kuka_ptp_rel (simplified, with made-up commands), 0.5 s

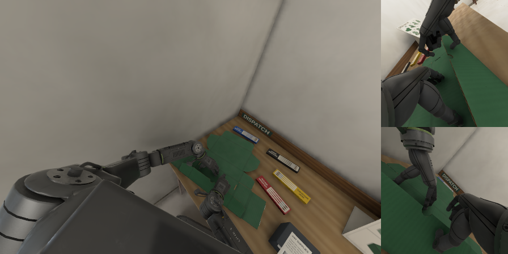R joints -5 10 -54 95 -53 -68 82, 373 -28 49, 31 -7 -95, 92 -22 31, 29, tips 13 10 91, 13 68 91, 5 36 62, -8 34 56, -18 33 50. L joints 29 21 -56 66 78 -56 -74, 430 52 13, -2 -3 -100, 5 100 -3, 81, tips 14 10 103, 18 -89 104, 3 -90 105, -11 -90 102, -24 -88 86. Torso joints 891. Base. Head 24 49. Camera 119 32 758, 60 26 -76, 40 -92 0

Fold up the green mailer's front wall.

R: PTP_REL {A1 -5.52, A2 2.00, A3 -2.17, A4 11.29, A5 -5.22, A6 -1.84, A7 -5.37}
R: GRIP(28.6)
R: SET_thumb({thumb_x -1.0, thumb_y -1.0, thumb_z 0.0})
L: PTP_REL {A1 -0.03, A2 -0.05, A3 0.01, A4 -0.14, A5 0.03, A6 0.06, A7 -0.13}
L: GRIP(71.5)
L: SET_thumb({thumb_x -1.3, thumb_y 2.0, thumb_z -1.4})
